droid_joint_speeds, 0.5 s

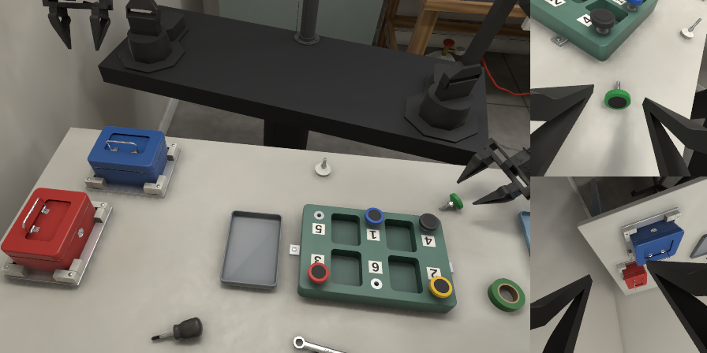R joints 7 -25 115 4 57 -2, 395 -413 234, 53 13 -84, -16 99 5, 66. L joints -35 5 129 55 63 55, 389 519 60, 40 -61 -69, -84 -54 0, 60. Camera 1025 224 748, -60 -18 -78, -31 95 2

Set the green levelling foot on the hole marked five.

[0.00, 0.00, 0.00, 0.00, 0.00, 0.00, 0.00, 0.09, 0.09, 0.15, 0.24, -0.26, -0.13, 0.10]
